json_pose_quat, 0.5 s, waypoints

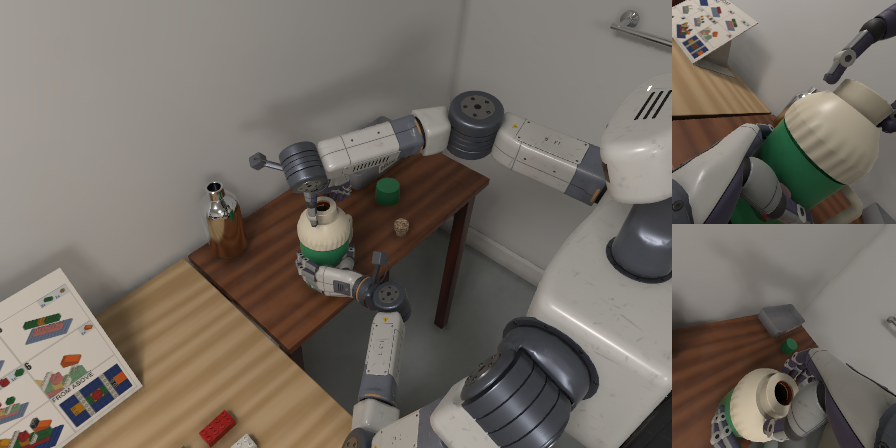R 615 26 231, 0 1 -100, 41 -91 -1, 70, tips 15 4 124, 21 89 126, 4 89 125, -13 89 122, -28 91 108. L 609 27 87, 81 -54 -25, -56 -83 -2, 96, tips 18 13 123, 23 -109 121, 6 -108 125, -11 -107 122, -28 -105 102. Base. Camera 8 562 1010, 51 -48 -72, -71 -70 -3
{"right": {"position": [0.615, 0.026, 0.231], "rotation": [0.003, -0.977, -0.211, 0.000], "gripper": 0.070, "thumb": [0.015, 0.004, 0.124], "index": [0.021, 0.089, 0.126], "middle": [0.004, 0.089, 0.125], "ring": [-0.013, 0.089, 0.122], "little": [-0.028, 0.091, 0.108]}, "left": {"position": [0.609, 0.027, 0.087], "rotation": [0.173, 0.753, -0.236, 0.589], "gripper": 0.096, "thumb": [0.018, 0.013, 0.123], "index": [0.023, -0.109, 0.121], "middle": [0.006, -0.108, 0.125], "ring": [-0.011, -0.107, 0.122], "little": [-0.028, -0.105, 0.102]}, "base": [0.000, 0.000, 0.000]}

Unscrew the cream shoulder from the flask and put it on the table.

{"right": {"position": [0.615, 0.026, 0.230], "rotation": [0.005, -0.976, -0.217, 0.002], "gripper": 0.054, "thumb": [0.015, 0.012, 0.124], "index": [0.021, 0.082, 0.126], "middle": [0.004, 0.080, 0.125], "ring": [-0.012, 0.082, 0.122], "little": [-0.027, 0.081, 0.109]}, "left": {"position": [0.609, 0.027, 0.081], "rotation": [0.179, 0.757, -0.232, 0.584], "gripper": 0.090, "thumb": [0.015, -0.030, 0.123], "index": [0.020, -0.074, 0.127], "middle": [0.005, -0.083, 0.126], "ring": [-0.011, -0.092, 0.125]}, "base": [-0.001, 0.000, 0.000]}
